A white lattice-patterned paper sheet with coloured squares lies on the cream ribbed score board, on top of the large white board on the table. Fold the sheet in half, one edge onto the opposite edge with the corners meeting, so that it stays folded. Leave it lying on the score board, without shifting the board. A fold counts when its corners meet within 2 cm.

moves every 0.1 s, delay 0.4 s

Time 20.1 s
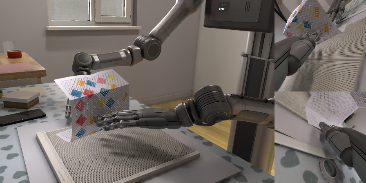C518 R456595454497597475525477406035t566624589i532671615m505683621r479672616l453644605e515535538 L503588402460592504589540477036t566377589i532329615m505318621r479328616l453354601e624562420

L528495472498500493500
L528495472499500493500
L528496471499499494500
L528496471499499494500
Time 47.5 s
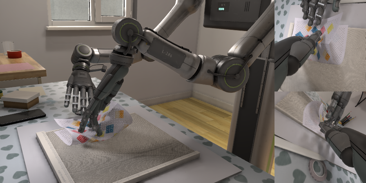C518 R454589455492596474529477407035t566624589i532670615m505682622r479672616l453643605e516537540 L493571410544588481588454488011t567377589i531333620m504363647r479328616l453354601e569539430

hold
R501501500i500500501
hold
Lm501500500
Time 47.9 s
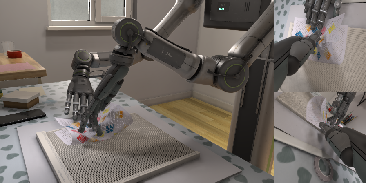C518 R454593454492596474529477407035t566624589i532671615m505682622r479672616l453643605e515536538 L493571410544588481588454488011t567377589i531333620m504363647r479328616l453354601e569539430

hold
Rm500500499
R500500500
R499502499
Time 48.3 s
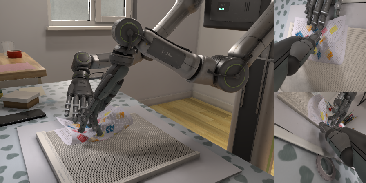C518 R454594454492596473529477407036t566624589i532671615m505682622r479672616l453643605e515536538 L493571410544588481588454488011t567377589i531333620m504363647r479328616l453354601e569539430

R499503499
R499503499m500500501
R500503499t500501499
Ri500498502
hold
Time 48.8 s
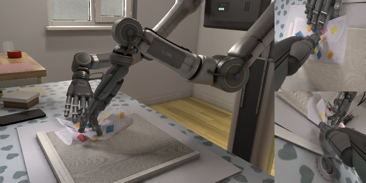C518 R453595454492596473529477407036t566624589i532671615m505683620r479672616l453643605e514535538 L493571410544588481588454488011t567377589i531333620m504363647r479328616l453354601e569539430

Ri500497503
Rt501499500m500498502
Ri500497504
Rt500500501 L502500500
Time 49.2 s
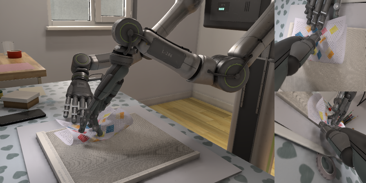C518 R453595453492596472529476407036t567624588i532672613m505684620r479672616l453644605e514534537 L493571410544588481588454488011t567377589i531333620m504363647r479328616l453354601e569539430

Ri500496504 L504501498502501501500
Ri500496504m500498502 L508503495503501503500
Rt499500500 L512504491504501506500
R501502501t499500500i500496505 L514506489504501507500
Rt499500500 L514508488504501506500
